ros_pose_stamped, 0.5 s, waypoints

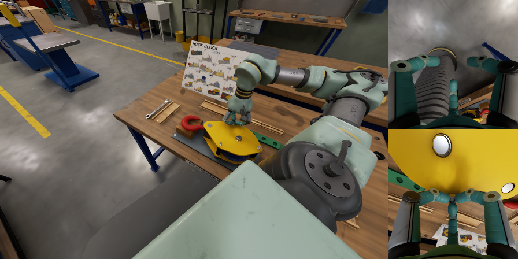R 297 -427 933, 0 0 -100, 95 31 0, 13, tips 0 -16 131, 12 5 131, -12 6 131. L 415 410 1054, 0 -1 -100, 100 9 0, 57, tips 0 36 138, 32 -18 138, -32 -18 138. Base. Head -37 50. Camera 84 -46 1361, 51 -39 -77, -60 -80 0
right_pose: {position: {x: 0.2967, y: -0.4272, z: 0.9335}, orientation: {x: 0.589, y: 0.808, z: 0.001, w: 0.001}}
right_gripper: {position: 0.0126}
right_thumb: {thumb_x: 0.0000, thumb_y: -0.0162, thumb_z: 0.1308}
right_index: {index_x: 0.0120, index_y: 0.0055, index_z: 0.1313}
right_middle: {middle_x: -0.0124, middle_y: 0.0056, middle_z: 0.1308}
left_pose: {position: {x: 0.4146, y: 0.4098, z: 1.0544}, orientation: {x: 0.673, y: 0.739, z: -0.002, w: 0.001}}
left_gripper: {position: 0.0569}
left_thumb: {thumb_x: 0.0000, thumb_y: 0.0363, thumb_z: 0.1379}
left_index: {index_x: 0.0318, index_y: -0.0180, index_z: 0.1381}
left_middle: {middle_x: -0.0318, middle_y: -0.0179, middle_z: 0.1377}
base: {forward: 0.0000, left: 0.0000, turn_left: 0.000}
head: {pan: -0.646, tilt: 0.871}

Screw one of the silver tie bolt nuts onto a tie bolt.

right_pose: {position: {x: 0.2970, y: -0.4282, z: 0.9302}, orientation: {x: 0.590, y: 0.807, z: -0.001, w: 0.000}}
right_gripper: {position: 0.0243}
right_thumb: {thumb_x: 0.0000, thumb_y: -0.0207, thumb_z: 0.1314}
right_index: {index_x: 0.0170, index_y: 0.0089, index_z: 0.1320}
right_middle: {middle_x: -0.0173, middle_y: 0.0086, middle_z: 0.1311}
left_pose: {position: {x: 0.4150, y: 0.4088, z: 1.0547}, orientation: {x: 0.673, y: 0.739, z: -0.002, w: 0.001}}
left_gripper: {position: 0.0566}
left_thumb: {thumb_x: 0.0000, thumb_y: 0.0363, thumb_z: 0.1380}
left_index: {index_x: 0.0318, index_y: -0.0181, index_z: 0.1382}
left_middle: {middle_x: -0.0324, middle_y: -0.0178, middle_z: 0.1379}
base: {forward: -0.0001, left: 0.0000, turn_left: 0.000}
head: {pan: -0.645, tilt: 0.871}
